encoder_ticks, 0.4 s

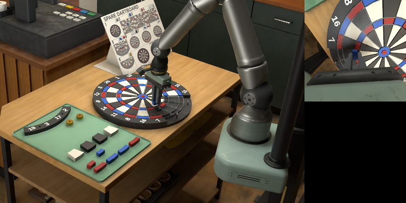R joints 24 22 8 125 -5 34 -64, 427 -112 76, 0 0 -100, 80 -60 0, 15. Torso joints 489. Base. Camera 75 1518 1029, 19 -84 -50, -96 -26 7
2317,2293,2144,3473,1989,2430,1315,15,489,0,0,2048

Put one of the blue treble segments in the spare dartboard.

2329,2321,2132,3477,1979,2401,1305,0,489,0,0,2048
